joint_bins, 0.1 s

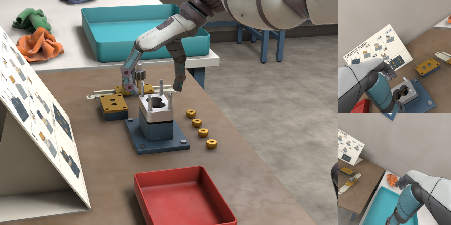R joints 29 106 -4 127 85 -58 42, 545 -429 444, 0 0 -100, 100 0 0, 119, tips 21 -14 152, 30 130 154, 6 130 155. L joints 86 48 -88 111 34 -73 80, 706 161 129, 3 1 -100, -99 -13 -3, 80, tips 21 -8 153, 33 -108 155, 9 -108 154. Torso joints 524. Camera 837 1342 585, -12 -91 -40, -99 13 1

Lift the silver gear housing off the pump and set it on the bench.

127 128 128 128 128 128 128 255 128 128 128 128 128 128 128 128 128 125 127 127 125 125 130 129 172 128 128 128 128 128 128 128 128 128 129
